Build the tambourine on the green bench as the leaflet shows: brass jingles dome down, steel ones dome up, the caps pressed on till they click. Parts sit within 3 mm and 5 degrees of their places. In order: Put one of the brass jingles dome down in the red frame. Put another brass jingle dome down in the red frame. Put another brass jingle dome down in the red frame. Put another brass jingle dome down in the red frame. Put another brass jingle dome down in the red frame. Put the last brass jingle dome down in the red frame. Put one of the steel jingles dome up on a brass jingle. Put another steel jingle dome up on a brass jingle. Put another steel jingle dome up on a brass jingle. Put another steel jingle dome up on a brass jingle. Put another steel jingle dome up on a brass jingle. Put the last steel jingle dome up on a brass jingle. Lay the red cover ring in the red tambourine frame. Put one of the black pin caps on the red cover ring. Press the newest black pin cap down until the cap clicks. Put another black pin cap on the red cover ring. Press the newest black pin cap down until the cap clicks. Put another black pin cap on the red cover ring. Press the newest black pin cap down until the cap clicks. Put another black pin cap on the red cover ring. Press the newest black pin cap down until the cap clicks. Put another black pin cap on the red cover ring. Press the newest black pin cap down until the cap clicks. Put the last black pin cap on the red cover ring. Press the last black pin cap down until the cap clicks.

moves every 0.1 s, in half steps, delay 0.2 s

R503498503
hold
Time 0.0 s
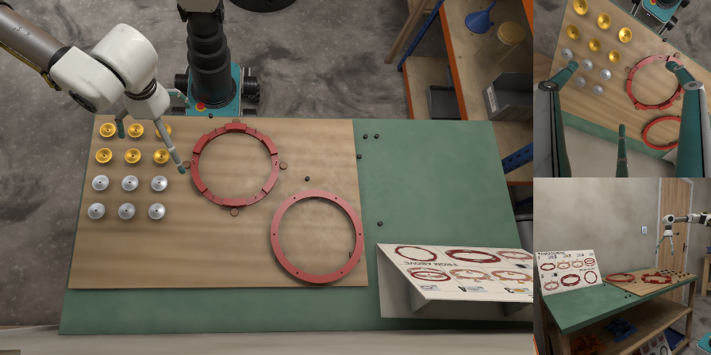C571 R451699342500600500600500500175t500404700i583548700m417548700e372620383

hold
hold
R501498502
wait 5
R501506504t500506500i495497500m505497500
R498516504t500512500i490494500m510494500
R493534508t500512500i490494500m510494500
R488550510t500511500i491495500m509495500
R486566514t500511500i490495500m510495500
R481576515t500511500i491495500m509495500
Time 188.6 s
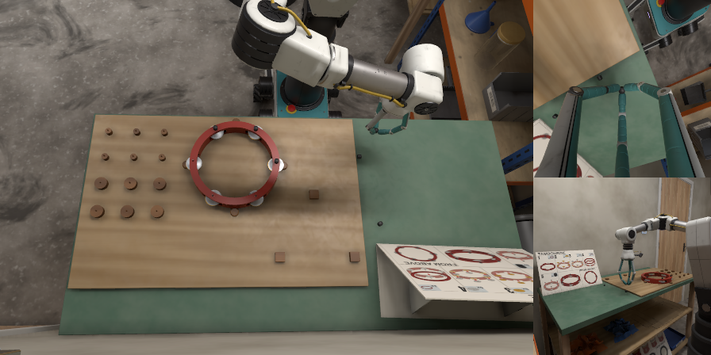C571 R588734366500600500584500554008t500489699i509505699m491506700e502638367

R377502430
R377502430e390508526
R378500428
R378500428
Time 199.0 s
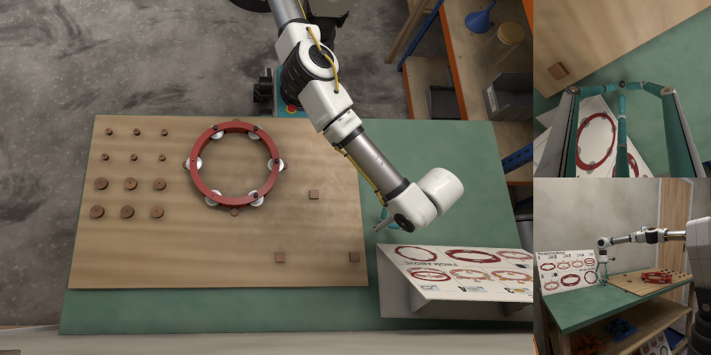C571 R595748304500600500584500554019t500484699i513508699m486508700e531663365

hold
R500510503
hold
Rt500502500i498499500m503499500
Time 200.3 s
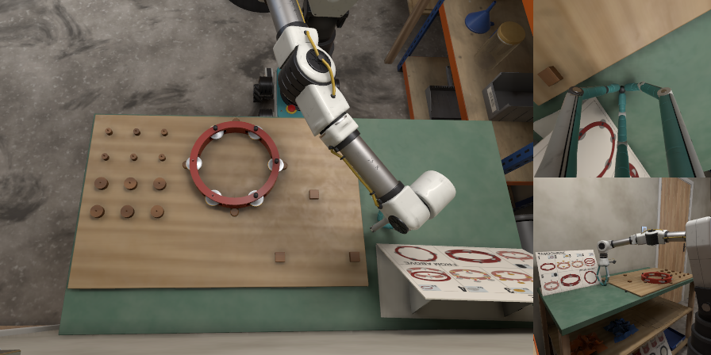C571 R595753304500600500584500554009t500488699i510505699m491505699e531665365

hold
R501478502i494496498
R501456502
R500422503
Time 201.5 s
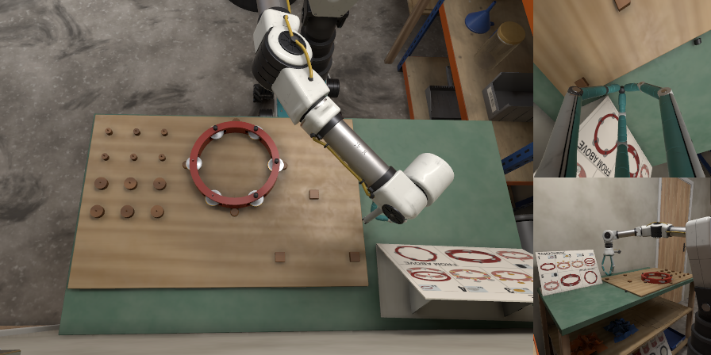C571 R579734306500600500584500554009t500489699i509505699m491505699e507650364

R360500520
R360500520
R360500520
R360500520
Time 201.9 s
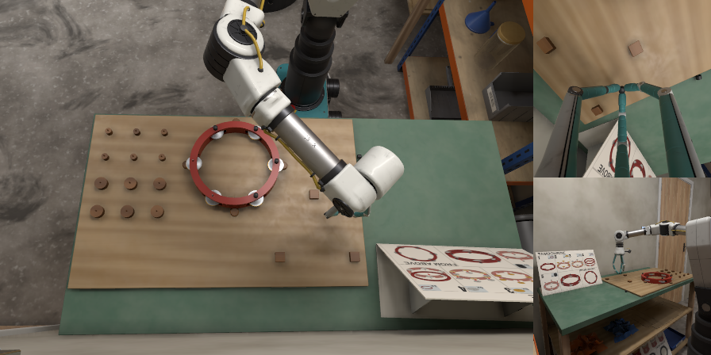C571 R555734309500600500584500554009t500489699i509505699m491505699e485647367

R360502520
R360500520
R360500520
R360500520e406502555
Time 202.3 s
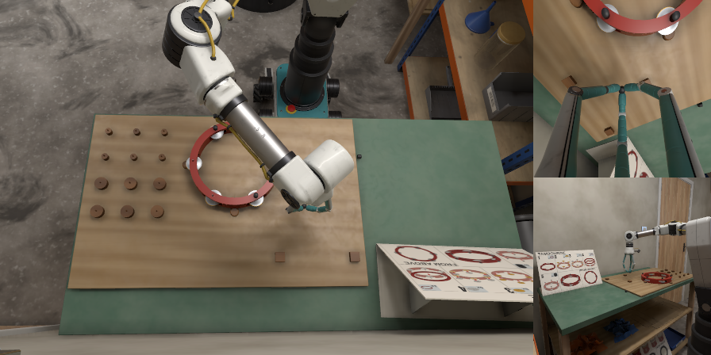C571 R532735312500600500584500554009t500489699i509505699m491505699e466647374

R361500522
R361500522
R360500520
R360500520
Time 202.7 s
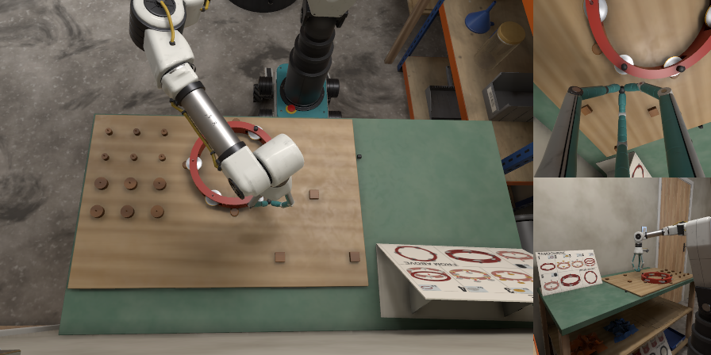C571 R512735315500600500584500554009t500489699i509505699m491505699e454647381

R366500518
R390500516501500502500
R418498512
R453498509
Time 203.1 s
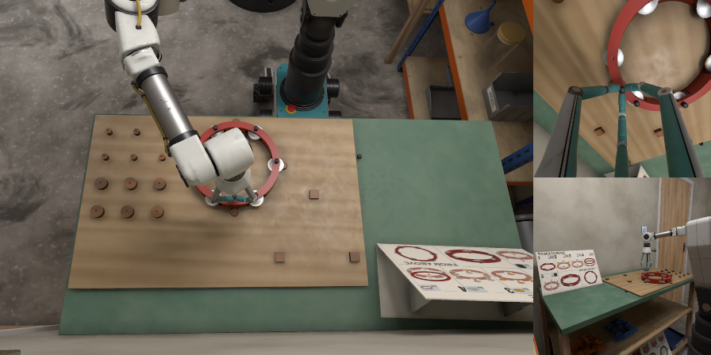C571 R487736318500600500584500554009t500489699i509505699m491505699e439649394

hold
hold
Rt500505499i494495497
R501498502
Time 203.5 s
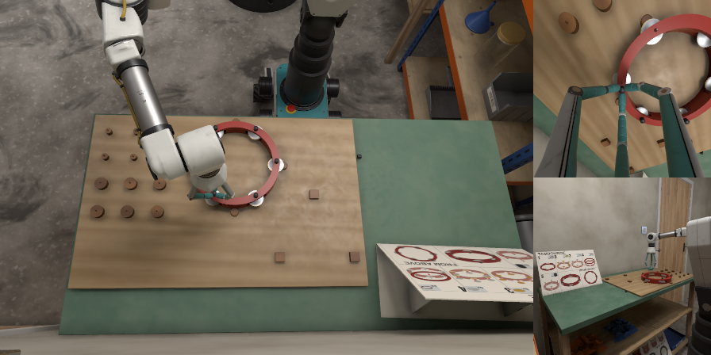C571 R478736319500600501584500554009t500489699i509505699m491505699e437650397

hold
hold
hold
hold
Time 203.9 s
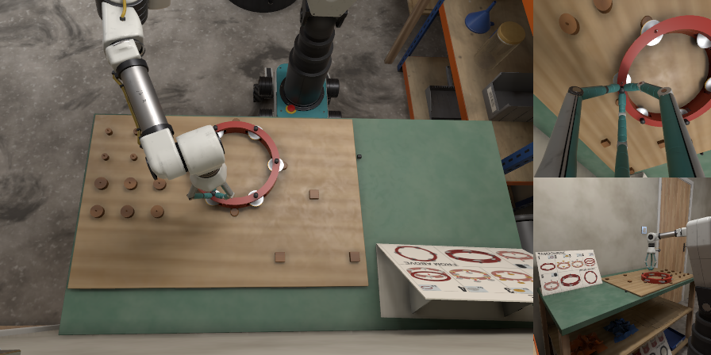C571 R478736319500600501584500554009t500488699i509505699m491505699e437650397

R501498502
R500502503
R498506504
R497510505
R497512505e498502501
R498512504
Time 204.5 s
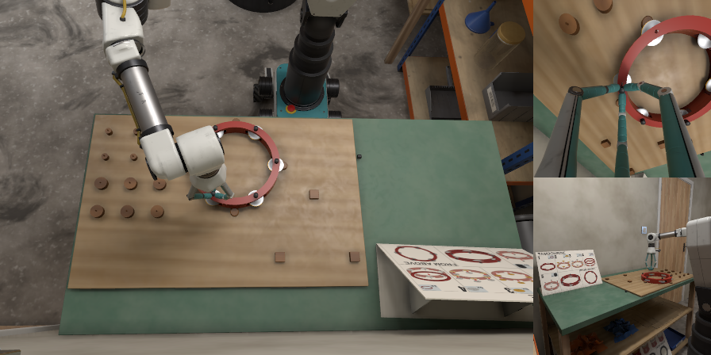C571 R478737319500600501584500554009t500488699i509505699m491505699e437650397

R500510503i494496498m506495498
R501510502
R501510502
hold
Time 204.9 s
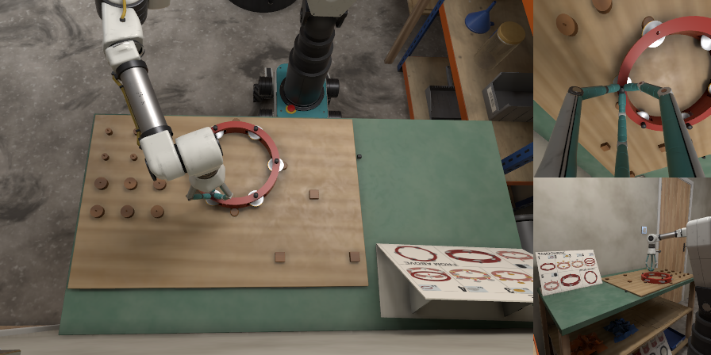C571 R477739320500600501584500554009t500488699i509505699m491505699e436651397

hold
hold
Rt500504499i495497498m504496498
Rt500501499i498499499m501499499
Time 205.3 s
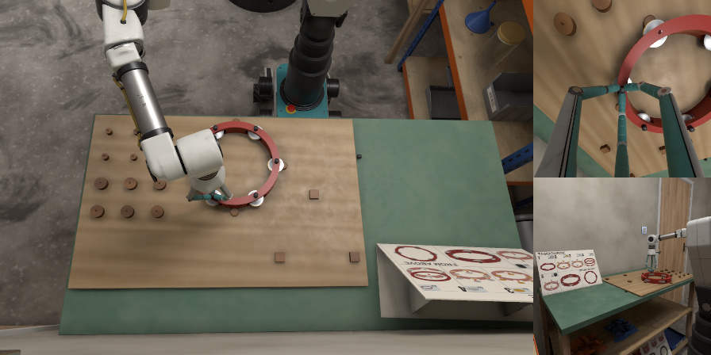C571 R477740320500600501584500554009t500488699i509505699m491505699e436651397

Rt500499500i501500500m499500500
Rt500499500i501501500m499501500
Rt500498500i502501500m499501500
Rm499501500
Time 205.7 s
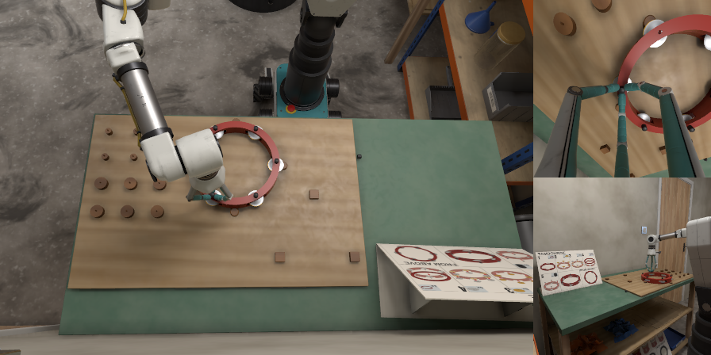C571 R477741320500600501584500554011t500487699i511505699m490506699e436651397

R501496502
R501490502i501501500m498501500
R501484502
R501478502
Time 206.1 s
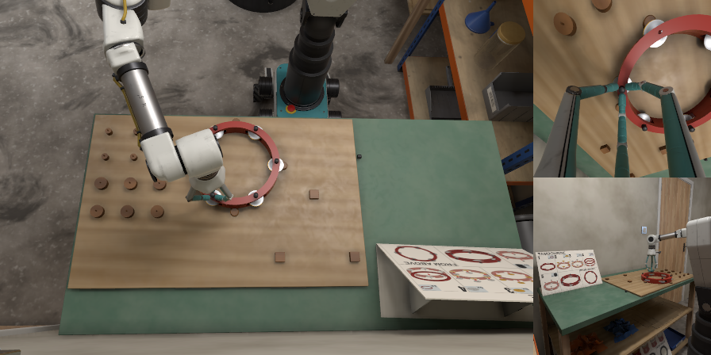C571 R477740320500600501584500554015t500486699i512506699m489507700e436651397

R500478503
hold
hold
hold
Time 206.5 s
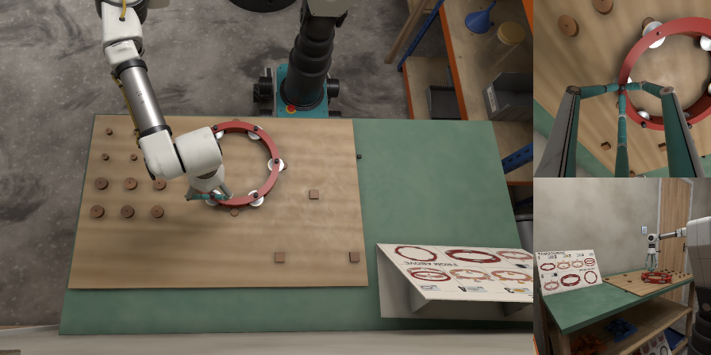C571 R477737320500600501584500554016t500486699i512507699m488507700e436650397

Rt500502500i498499500m502498500
Rt500504500i497498500m504497500
Ri497498500m504498500
Rt500504500i497498500m505498500
Rt500504500i496498500m505498500
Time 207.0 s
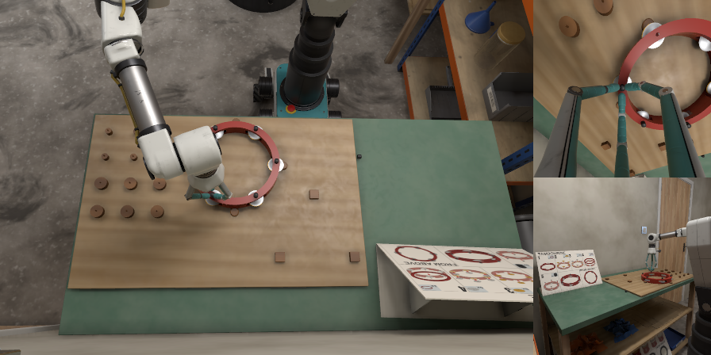C571 R477737320500600501584500554009t500489699i510505699m491505700e436650397

Rt500504500m504497500
Rt500504500i496498500m504497500
Rt500504501i496498501
Rt500504500i496498500
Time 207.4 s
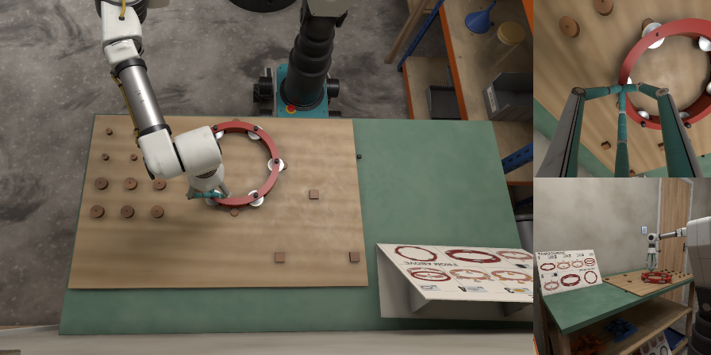C571 R477737320500600501584500554001t500493699i507503699m495503700e436650397

R503500503t500504498i495498498m506496497
R503504503t500506497i493496496m509495496
R503506503i493496497
R501508502m509495497
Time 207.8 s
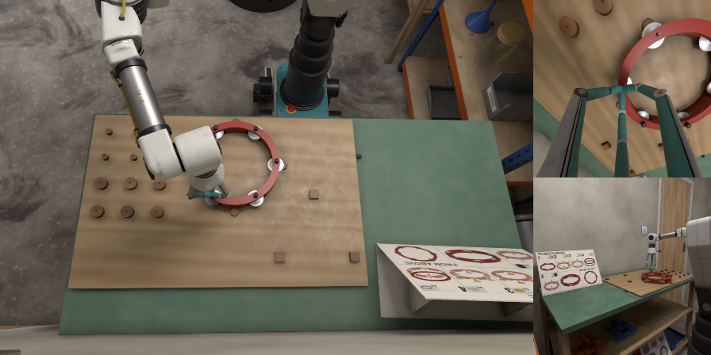C571 R477738320500600501584500554000t500494699i505503700m496503700e436650397

R501510502
R501512502t500508498i491495497m511494497
Rt500509497i489494496m512493495
hold
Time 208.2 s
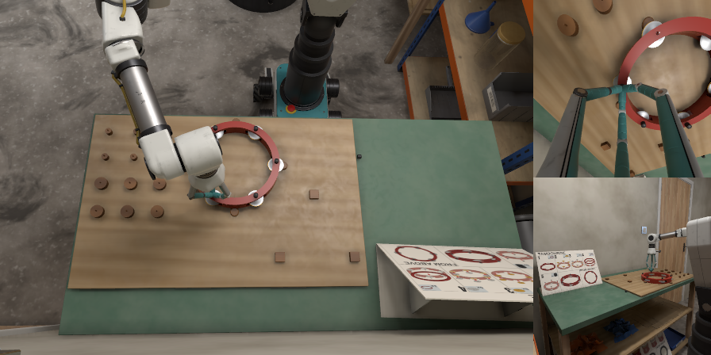C571 R477738320500600501584500554000t500495699i505503700m496503700e436650397

hold
R501492504
R507474505t500508497i490494496
R523464510500498500500t500504498i494497497m507496497
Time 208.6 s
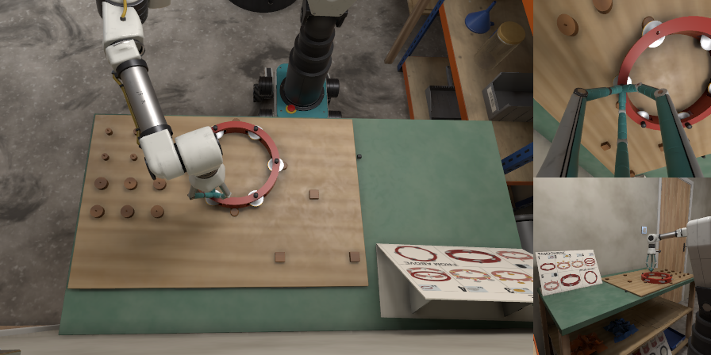C571 R477738320500600501584500554000t500495700i505503700m496503700e436650397

R544460516498494501500t500495500i503502499m497501499
R572472526498490501500t500490500i508505500m491505499
R593486533500488500500t500490500i508505500m491505499
R612494538500486500500t500494500m493504500e527488473
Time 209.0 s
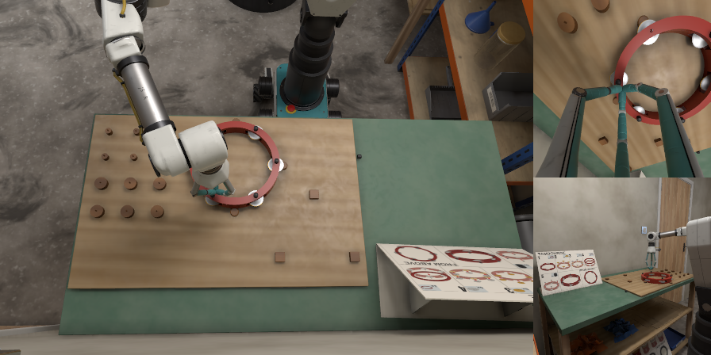C571 R482734322499600500583500556005t500490699i508505699m493504699e437648397

R623496542500484500500e535486467
R630498544500484500500e540488463
R633496547500484500500e544486462
R633498547500484497500e552490456
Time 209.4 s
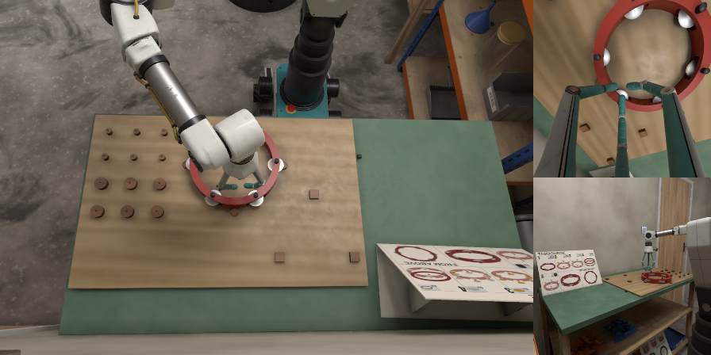C571 R501733327499600500578501563019t500484699i514508699m486508699e442646392

R633498547500484497500
R633500547502482499500
R633498547500482500500
R633498547500482500500
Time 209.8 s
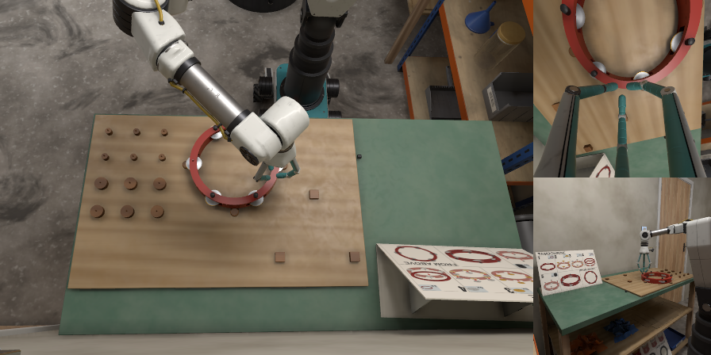C571 R522733334500600500572500569019t500484699i514508699m486508699e451643385

R633498547499484498500
R633498547499484498500e586494454
R633498547499484498500e593492456
R632498546500482500500e594490461
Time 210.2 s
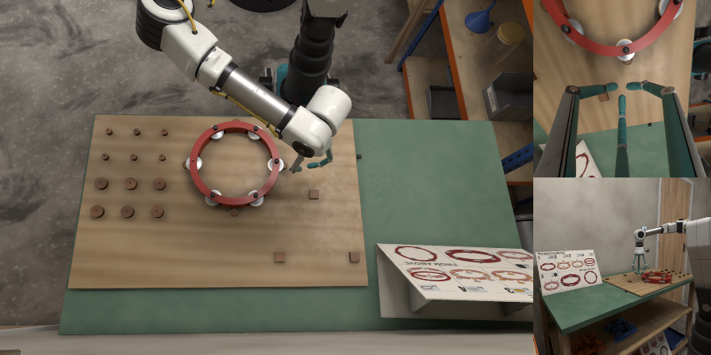C571 R544733342499600500565501576019t500484699i514508699m486508699e464642376

R629502545502480499500
R625512544502484499500
R621524542499488498500
R612546538499494498500
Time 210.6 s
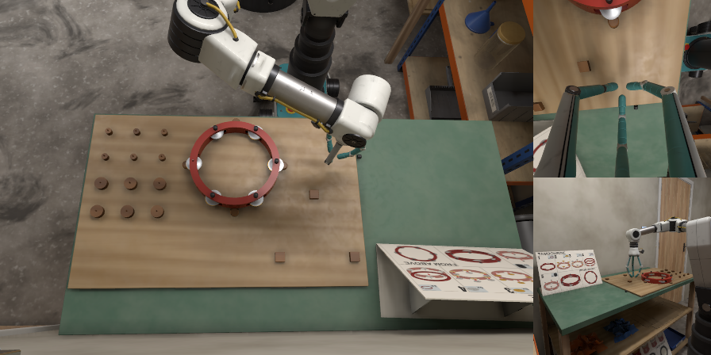C571 R564734348499600500557500582019t500484699i514508699m486508699e481641370

R600564535
R578566527
R556554522
R531532513
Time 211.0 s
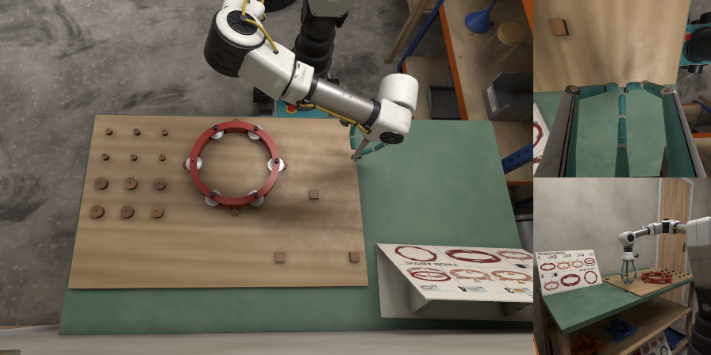C571 R581743354499600500555500584019t500484699i514508699m486508699e497645365

R516514507
R505504503
hold
hold
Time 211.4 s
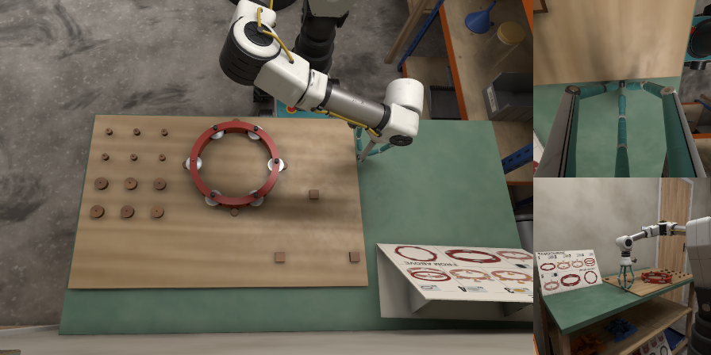C571 R585747355500600500555500584019t500484699i514508699m486508699e501648364

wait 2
R504508502
R506516501
R507524499501502502500
R506524501
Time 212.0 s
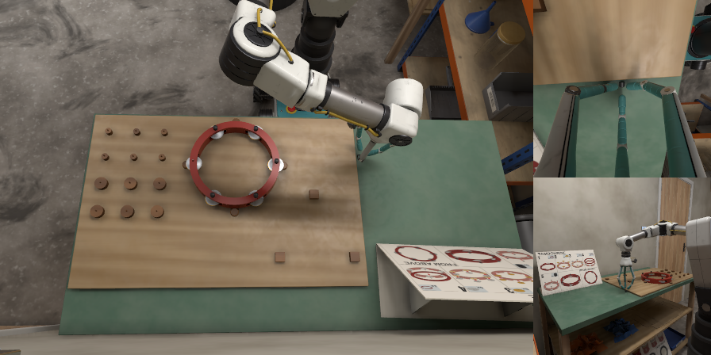C571 R585748355500600500555500584019t500484699i514508699m486508699e501649364

R504524502
R504520502
R503514500
hold
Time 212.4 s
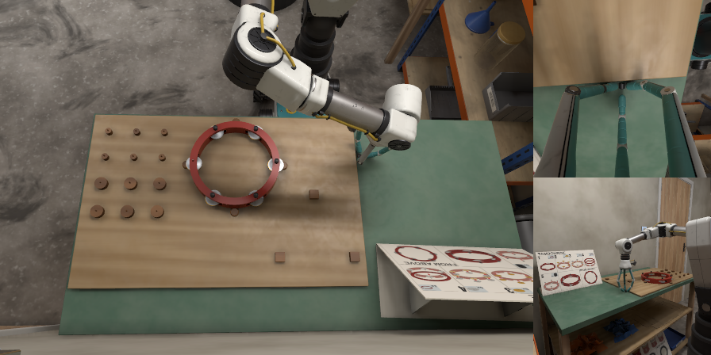C571 R586752355499600500555500583019t500484699i514508699m486508699e502651364

hold
Rt500502500i498499500m502499500
Rt500505500i496498500m503498500
Rm503498500
Rt500505500i496498500m503498500
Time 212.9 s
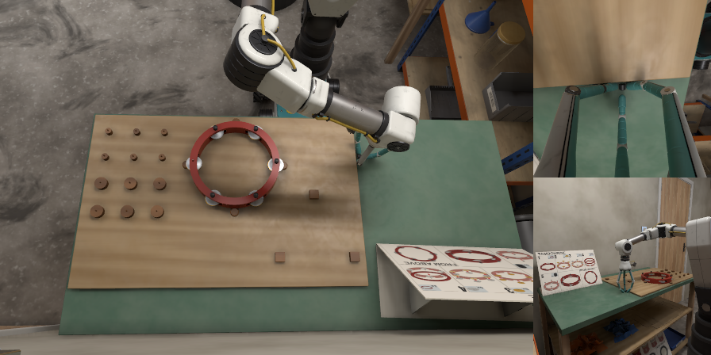C571 R586753355500600500555500583017t500485699i513508699m487508699e503652364

Rt500499500i501500500m503498500
Ri501500500m503498501
Rm503498501
Rm504498500
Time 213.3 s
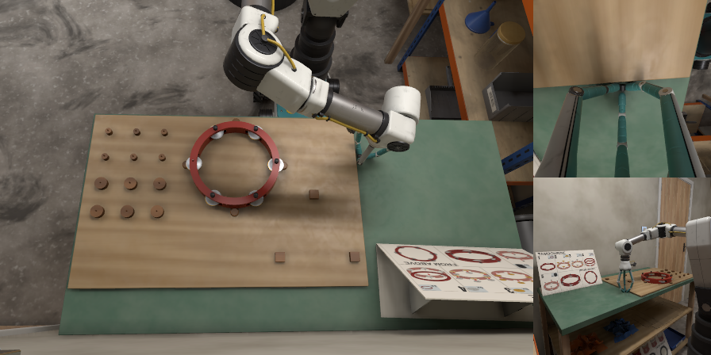C571 R586753355500600500555500583011t500488700i511507700m491505699e502652364

Rm505497500
Rt500502499i498499499m502499499
Rt500506498i493495497m506497497
Rt500506498i492495497m506497497
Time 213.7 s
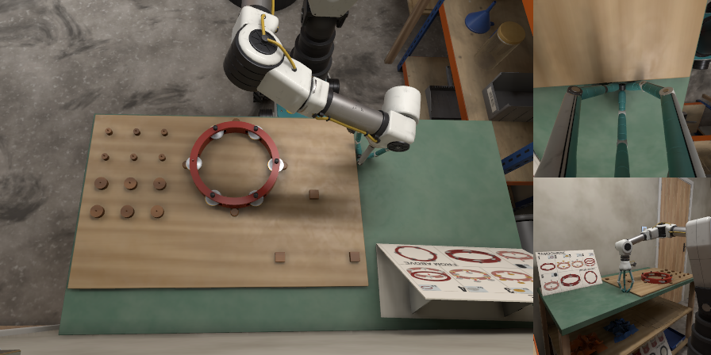C571 R586753355500600500555500583010t500486700i512507700m495503700e503652364

hold
R500498503i494496498
hold
hold
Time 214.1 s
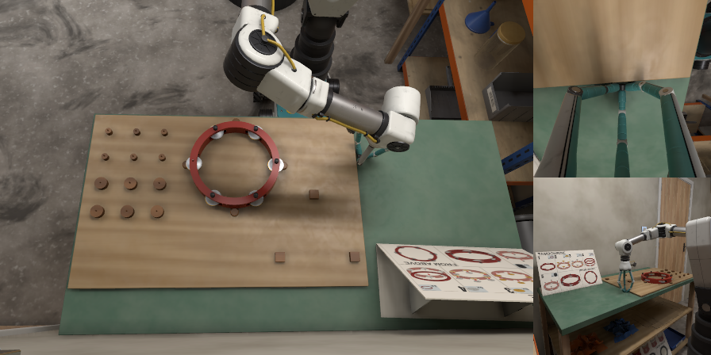C571 R586753355500600500555500583006t500488699i511507699m496502699e502652364

hold
hold
R503480503
R503462503
R500452503499500496500
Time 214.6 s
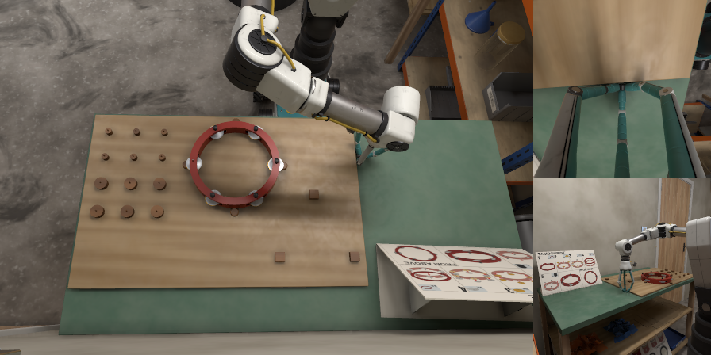C571 R586753355500600500555500583006t500488699i511507699m496502699e502652364

R493454503498502491500
R484468505495506478500e429488511
R478482508494508467500
R475494510492510455500
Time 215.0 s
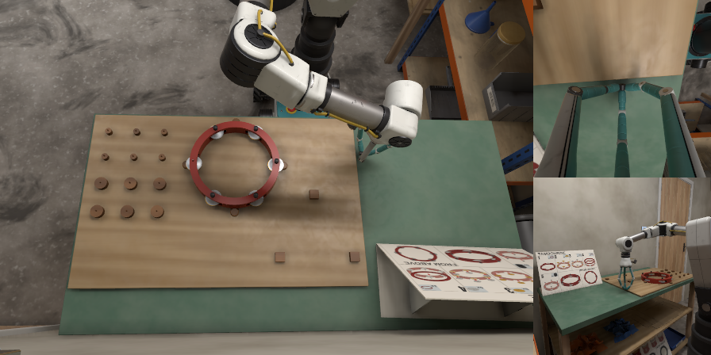C571 R586747355501600500555499583006t500488699i511507699m496502699e500649364

R472502510492512452500
R470506511491512451500
R470506511492512452500
R470506511492512452500
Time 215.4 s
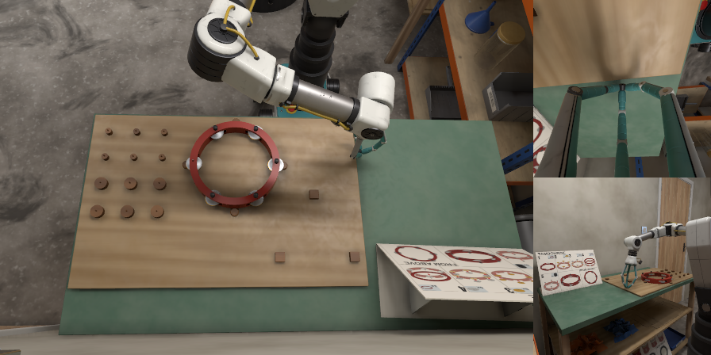C571 R583745356525597494559489580006t500488699i511507699m496502699e476652369

R470508511492512452500
R470508511491512453500e384558567
R470508511490512452500e391560575
R473508511490512452500
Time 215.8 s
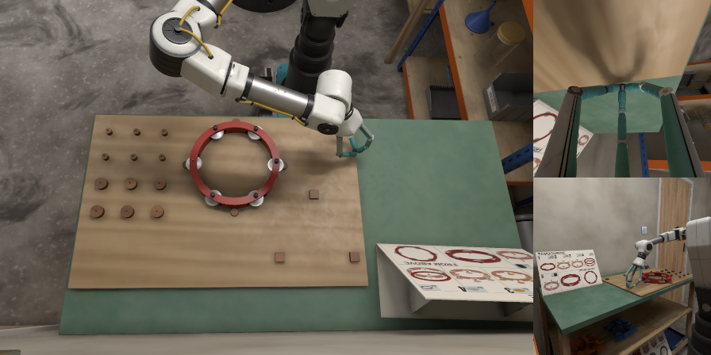C571 R579746357549586487560477577006t500488699i511507699m496502699e456661378

R472510513492512452500
R474510513491512453500
R476510512492510458500
R483506508493508469500m504497499
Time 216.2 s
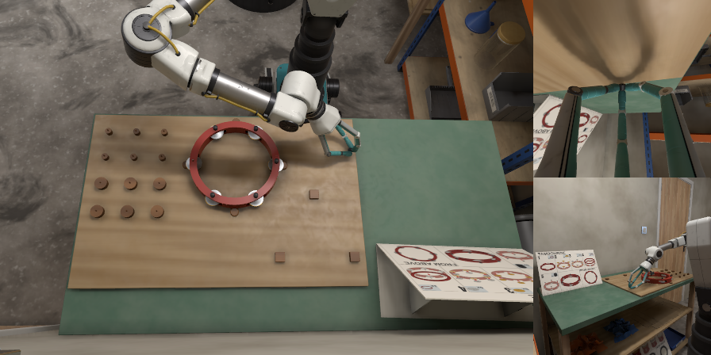C571 R576747358569569479557465574006t500488699i511507699m496502699e441671391

R492502506
hold
hold
hold
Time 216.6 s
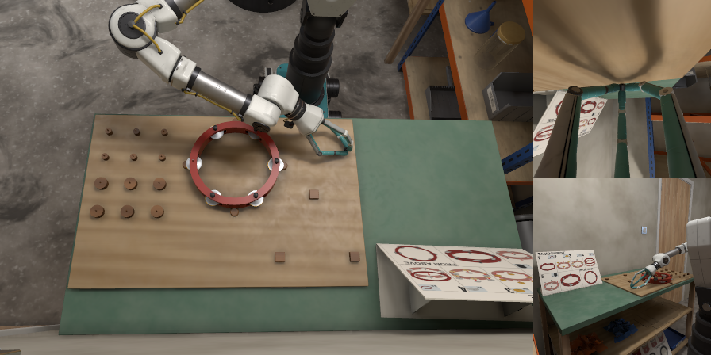C571 R573747358578556474554458573006t500488699i511507699m496502699e435676398

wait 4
R505500506
hold
hold
hold
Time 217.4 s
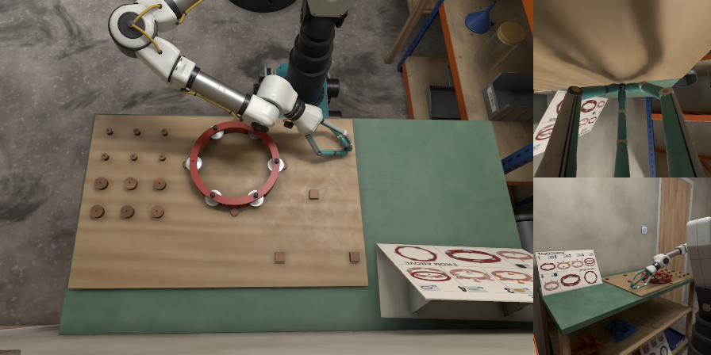C571 R573747358579556474554458573006t500488699i511507699m496502699e435677398

R505498503
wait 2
R504500505
R504504505
R504506505
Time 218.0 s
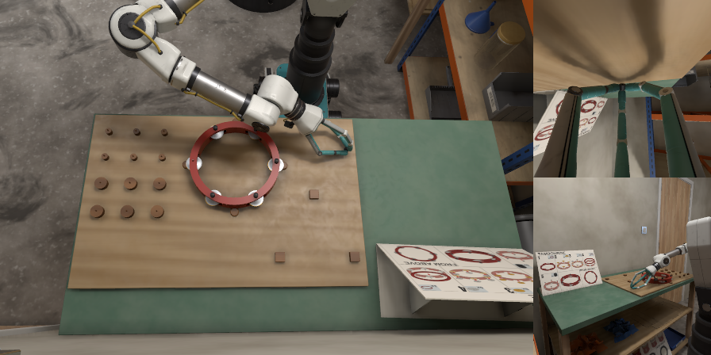C571 R573747359579556474554458573006t500488699i511507699m496502699e435677398

R504508505497500500500
R504506505
Re500498500
hold
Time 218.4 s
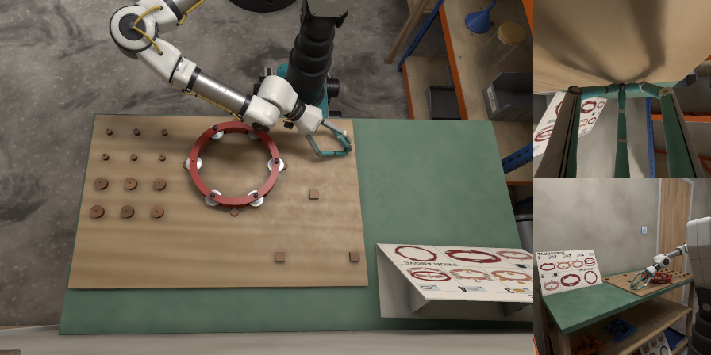C571 R573749359579556474554459573006t500488699i511507699m496502699e435678398

hold
hold
hold
Rt500503499i497497499m502499499
